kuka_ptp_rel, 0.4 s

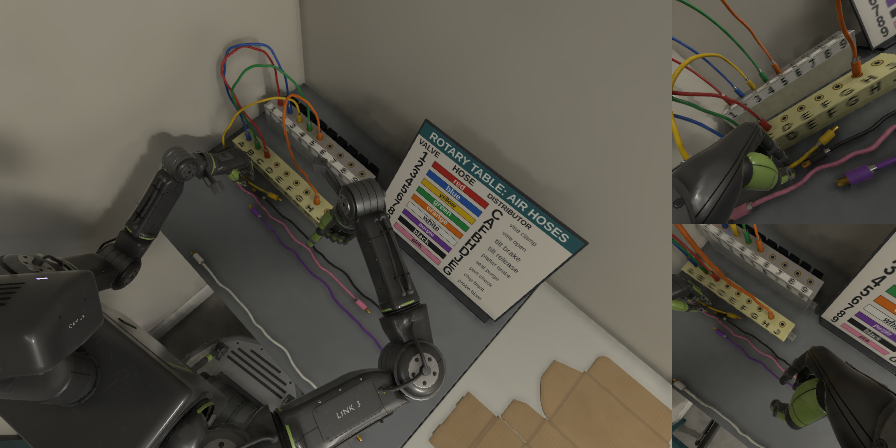R joints 78 32 -68 91 91 -95 69, 453 -76 174, -63 32 -71, 75 0 -67, 13, tips 15 27 124, 15 66 126, 6 44 74, -10 40 66, -21 39 59. L joints 18 15 -2 104 26 -77 0, 536 220 23, 9 -15 -98, -98 16 -12, 0, tips 15 -38 126, 16 -55 126, 6 -44 66, -10 -40 58, -21 -41 53. Torso joints 456. Base. Camera 178 -307 1034, 35 23 -91, 57 -82 1

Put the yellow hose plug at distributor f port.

R: PTP_REL {A1 0.24, A2 -1.12, A3 -0.06, A4 0.33, A5 -0.10, A6 -0.05, A7 1.45}
R: GRIP(13.1)
L: PTP_REL {A1 -2.28, A2 2.89, A3 3.02, A4 8.69, A5 9.21, A6 -0.31, A7 -7.10}
L: SET_middle({middle_x 0.0, middle_y -1.0, middle_z -1.8})
L: SET_ring({ring_x -1.0, ring_y -0.8, ring_z -0.4})
L: SET_little({little_x -0.2, little_y -0.3, little_z -1.4})
